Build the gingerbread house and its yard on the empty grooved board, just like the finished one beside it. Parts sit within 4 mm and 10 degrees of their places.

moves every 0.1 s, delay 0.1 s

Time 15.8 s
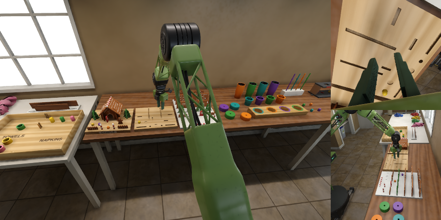C536 R493666485500600500571500430032e512529398

R534491518500481499500
R535491518500481499500
R535491519500482500500
R537494520500482500500
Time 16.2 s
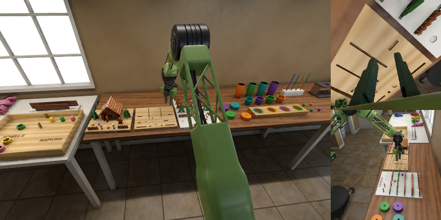C536 R509662493500600500588500452032e521530401

R537499520500482500500
R537506520500482500500
R537513520500482500500
R531523517500483500500
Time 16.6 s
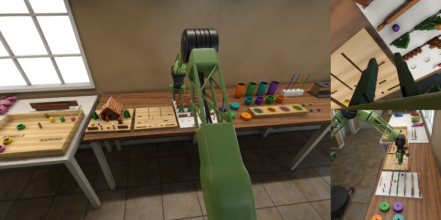C536 R525663501500600500598500478032e531534405

R524529513500486500500
R514532508500491500500
R508528504501495500500
R504522502
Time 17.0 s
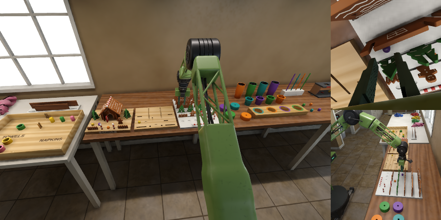C536 R534675506500600499600500496032e538543412

R501517500
R500510500
R500503500
hold
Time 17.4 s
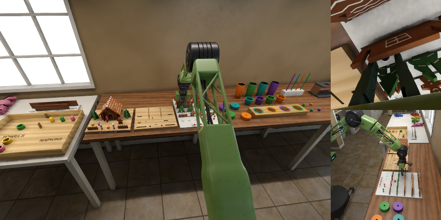C536 R534681506500600500600500497032e538547414

hold
R499502500500502500500
R499504500500505500500
R499508500500506500500
R499510500500506500500
